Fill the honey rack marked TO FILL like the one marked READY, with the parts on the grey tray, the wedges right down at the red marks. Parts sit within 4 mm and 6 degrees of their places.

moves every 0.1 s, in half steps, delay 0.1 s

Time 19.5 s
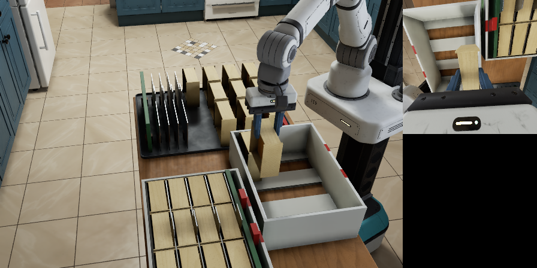C538 R538660457500600500402500482039e591587532

R499556502
R499572502
R499586502
R501590503
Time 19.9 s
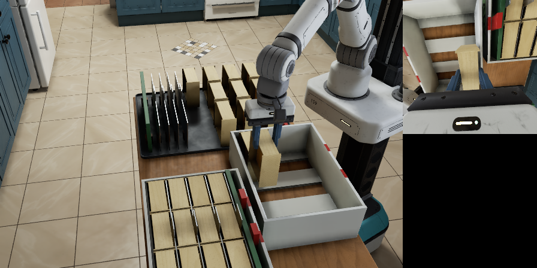C538 R538672457500600500402500482039e590588531

R501582503
R499564502
R499540502
R502520501500500500510
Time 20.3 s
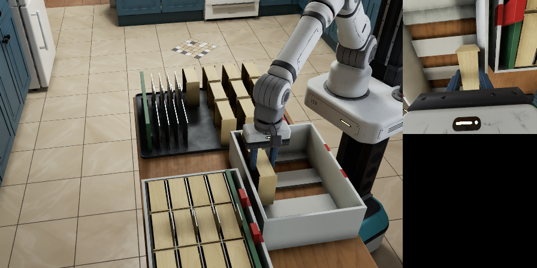C538 R538689458500600500402500482039e588592527

R502508501500500500506
hold
hold
hold
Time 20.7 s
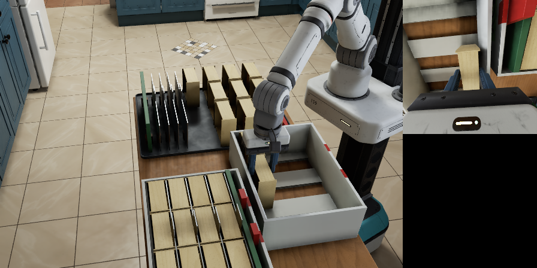C538 R538692458500600500402500482045e587593527

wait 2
R500482500
R498464503500500500511
R492456521
R483462545
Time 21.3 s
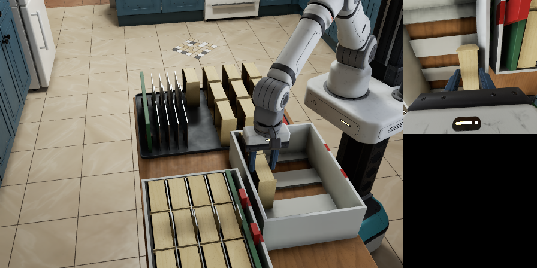C538 R538689458500600500402500482047e588592528

R471476573
R463490594
R461498602
R460500604
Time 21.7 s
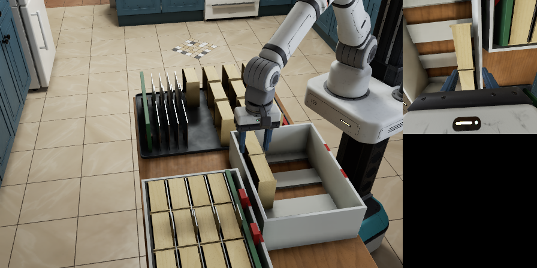C538 R532683472500600500402500482056e588586537

R460500604
R458500603
R459500601
R461500602
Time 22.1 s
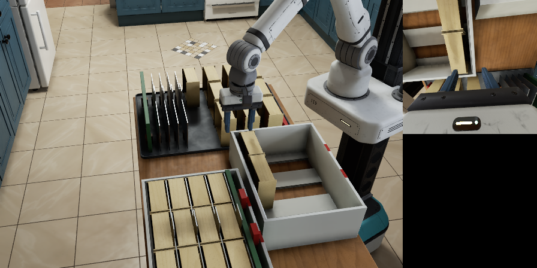C538 R523683495500600499402500482056e586581549

R460500604
R458500603
R458500603
R461500602
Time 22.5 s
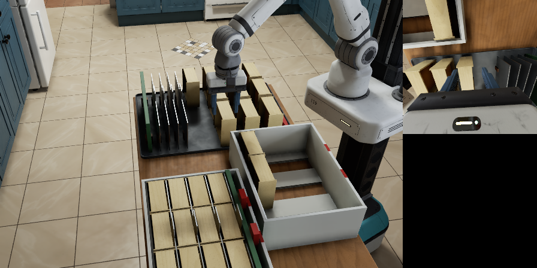C538 R513683517500600499402500482056e584578559

R461500602
R459500601
R458500603
R460500604
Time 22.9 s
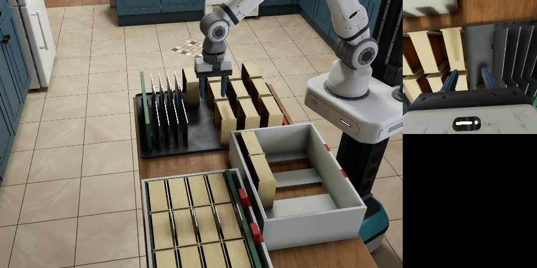C538 R504683539500600499402500482056e581578567

R460500604
R459500601
R459500601
R460500600
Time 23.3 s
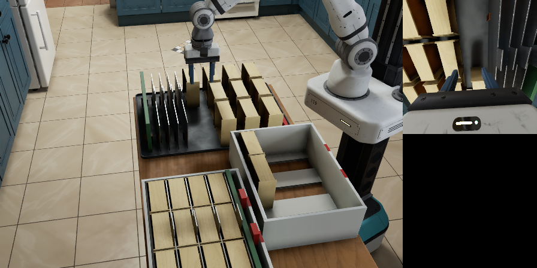C538 R495683562500600499402500482056e576579576

R466500587
R473498565
R485500538
R494500518
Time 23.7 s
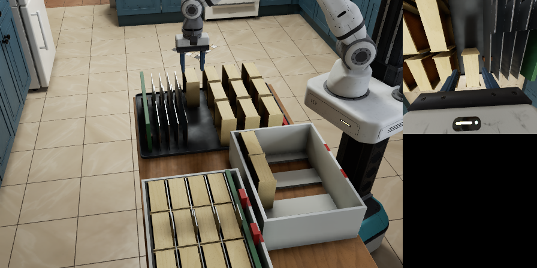C538 R487683580500600499402500482056e571582583

R499498506
R499498502
hold
hold
